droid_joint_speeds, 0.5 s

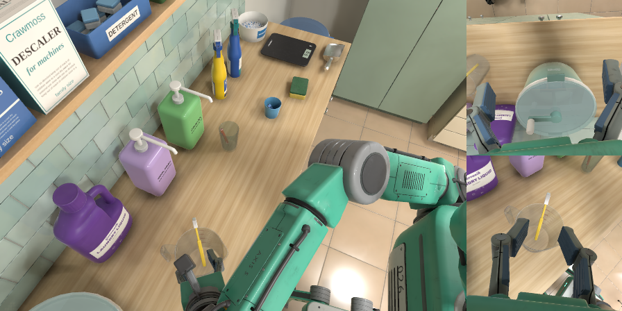R joints 128 -17 66 65 -81 -109 -55, 523 17 269, 40 -64 -66, -85 -52 0, 40. L joints 162 21 26 90 -27 -82 24, 472 282 337, 0 0 -100, 0 100 0, 116. Torso joints 294. Camera 417 146 882, 14 -53 -84, -96 -26 0

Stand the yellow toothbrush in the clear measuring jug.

[-0.04, 0.00, 0.12, -0.06, -0.10, -0.11, -0.04, 0.66, 0.00, 0.00, 0.00, 0.00, 0.00, 0.00, 0.00, 0.00, 0.001]
